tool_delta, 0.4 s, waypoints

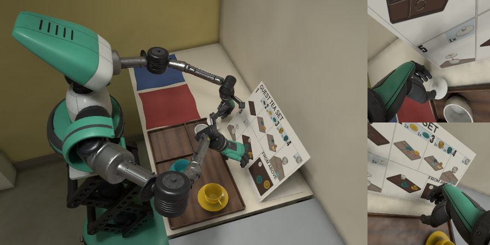R 153 1022 703, 3 99 11, 100 -2 -9, 45, tips 15 17 125, 21 77 125, 4 77 126, -13 77 122, -28 79 110. L 118 1074 982, -53 84 -14, -65 -51 -57, 33, tips 15 -22 125, 21 -71 125, 4 -71 125, -13 -71 122, -28 -74 109. Base. Camera 1142, -4 75 66, 100 5 0

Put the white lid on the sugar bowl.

R451518495500500500499t500500500i500499500m500500499r500500500l500500500 L503498532500500500499t500499500i500501500m500501500r500501500l500501500 B500500500
